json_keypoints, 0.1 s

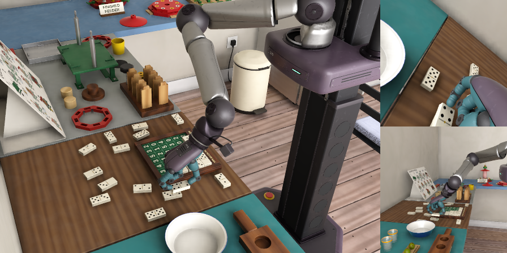R 525 122 42, 0 0 -100, 100 -6 0, 29, tips 16 17 107, 16 77 108, 6 45 63, -10 42 56, -22 42 51. Base. Camera 910 896 869, -38 -72 -58, -89 45 3
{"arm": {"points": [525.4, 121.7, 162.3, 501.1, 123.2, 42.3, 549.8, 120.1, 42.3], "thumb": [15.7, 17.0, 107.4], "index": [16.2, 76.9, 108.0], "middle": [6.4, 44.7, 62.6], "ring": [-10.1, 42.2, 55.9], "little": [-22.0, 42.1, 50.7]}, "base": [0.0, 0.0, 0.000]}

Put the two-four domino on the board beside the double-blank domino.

{"arm": {"points": [520.2, 67.1, 162.7, 503.3, 67.4, 42.7, 536.8, 66.7, 42.7], "thumb": [15.4, 24.0, 106.1], "index": [17.3, 69.0, 105.7], "middle": [6.4, 44.7, 62.5], "ring": [-10.6, 41.7, 56.5], "little": [-21.6, 42.1, 50.5]}, "base": [-0.1, 0.1, 0.000]}
